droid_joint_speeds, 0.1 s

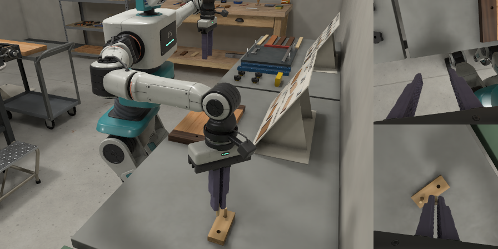R joints 106 72 -107 59 -85 91 -140, 450 -624 90, 1 -1 -100, -81 -59 0, 7. L joints 124 76 -92 143 -60 102 61, 245 269 179, 0 0 -100, -16 -99 0, 54. Torso joints 330. Base. Camera 526 -1180 602, -23 85 -48, 97 25 -2

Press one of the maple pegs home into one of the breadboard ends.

[0.14, 0.43, 0.11, 1.25, -0.12, 0.15, 0.84, 1.00, 0.00, 0.00, 0.00, 0.00, 0.00, 0.00, 0.00, 0.57, 0.000, 0.000, 0.000, 0.00]
